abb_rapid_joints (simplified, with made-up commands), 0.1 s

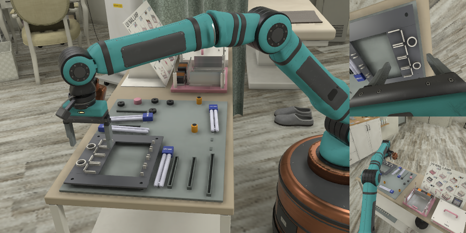R joints -54 40 56 0 84 121, 631 783 73, 0 0 -100, 92 39 0, 96. Camera -36 1363 610, 48 -73 -48, -85 -53 -5
MoveAbsJ [-54.0,39.5,55.8,-0.1,84.1,120.7], v10, fine, tool0;
g_MoveTo 96.0;

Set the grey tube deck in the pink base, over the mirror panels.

MoveAbsJ [-54.0,39.5,56.5,0.1,83.4,120.6], v50, fine, tool0;
